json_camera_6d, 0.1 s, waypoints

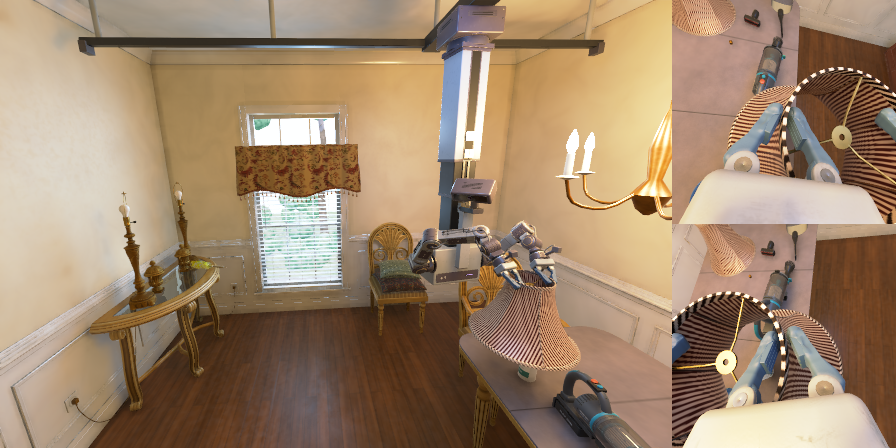R 699 235 1064, 29 78 -55, -93 9 -36, 8. L 842 225 1089, 0 80 -60, -100 3 4, 4. Base. Camera 1006, -2 -97 -24
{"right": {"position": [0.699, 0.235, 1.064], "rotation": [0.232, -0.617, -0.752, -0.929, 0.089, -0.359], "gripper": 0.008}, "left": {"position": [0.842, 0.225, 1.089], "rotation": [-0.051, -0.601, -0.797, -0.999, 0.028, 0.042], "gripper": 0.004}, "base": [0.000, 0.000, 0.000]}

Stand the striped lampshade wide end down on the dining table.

{"right": {"position": [0.698, 0.234, 1.064], "rotation": [0.222, -0.623, -0.750, -0.932, 0.091, -0.351], "gripper": 0.006}, "left": {"position": [0.843, 0.224, 1.089], "rotation": [-0.042, -0.603, -0.796, -0.999, 0.027, 0.032], "gripper": 0.001}, "base": [0.008, 0.026, 0.047]}
